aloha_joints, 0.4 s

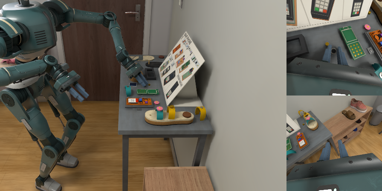R joints 78 69 -96 142 -162 80 93, 445 -259 145, 81 -13 -57, -16 -99 0, 26. L joints 82 37 -111 90 -151 40 80, 620 157 19, 72 -14 -68, -20 -98 0, 19. Torso joints 414. Base. Camera 908 -1060 749, -20 81 -55, 96 26 5
[1.427, 0.639, -1.943, 1.572, -2.633, 0.705, 1.397, 0.17, 1.355, 1.205, -1.681, 2.471, -2.836, 1.399, 1.615, 0.23, 0.414, 0.000, 0.000, 0.000]

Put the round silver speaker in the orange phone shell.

[1.451, 0.649, -1.939, 1.598, -2.605, 0.724, 1.379, 0.15, 1.355, 1.205, -1.681, 2.471, -2.836, 1.399, 1.615, 0.23, 0.414, 0.000, 0.000, 0.000]
